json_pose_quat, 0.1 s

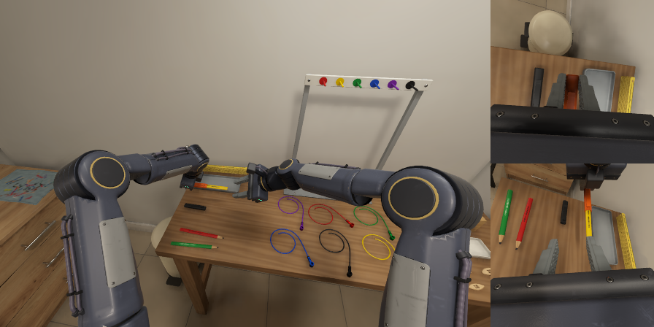R 562 118 181, 22 76 -61, 90 7 42, 40. L 633 340 109, 32 40 -86, 94 1 35, 18. Camera 58 14 709, 77 12 -63, 15 -99 0
{"right": {"position": [0.562, 0.118, 0.181], "rotation": [0.157, -0.540, -0.715, -0.415], "gripper": 0.040}, "left": {"position": [0.633, 0.340, 0.109], "rotation": [0.017, -0.653, -0.710, -0.263], "gripper": 0.018}}

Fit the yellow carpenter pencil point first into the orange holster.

{"right": {"position": [0.562, 0.115, 0.182], "rotation": [0.158, -0.540, -0.716, -0.414]}, "left": {"position": [0.682, 0.335, 0.090], "rotation": [0.024, -0.676, -0.692, -0.253], "gripper": 0.000}}
